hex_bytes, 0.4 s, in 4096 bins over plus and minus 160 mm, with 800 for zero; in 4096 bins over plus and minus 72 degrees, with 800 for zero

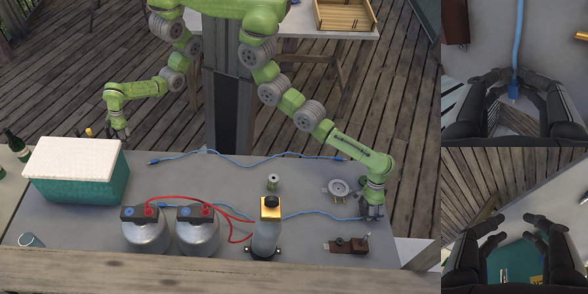R -473 1154 967, -15 98 -16, 80 2 -60, 30, tips 18 -23 147, 18 22 147, -18 22 147, -18 -22 147. L 580 1217 618, 5 94 -34, -12 34 93, 3, tips 18 10 144, 18 -9 144, -18 -16 145, -18 14 145. Base. Camera 2033, -1 78 62, 100 1 0

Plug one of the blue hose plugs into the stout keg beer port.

800800800800800800C2F8008008008008008008008008008008008008527EB66D7F0773805FFF800800800800800800800800800800800800800800800
